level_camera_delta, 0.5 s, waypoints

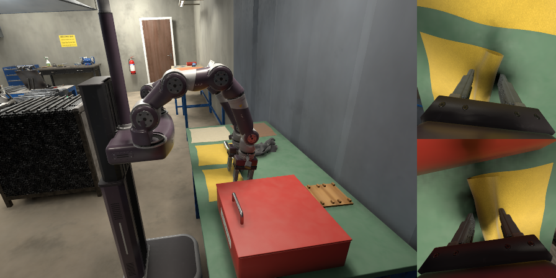R 125 601 892, -13 99 -2, -98 -13 -12, 54. L 108 602 1011, -13 99 -1, 98 13 13, 54. Base. Camera 631, -2 40 92, 100 4 0

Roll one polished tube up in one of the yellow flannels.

R499512500500500500500 L499512499500500500500
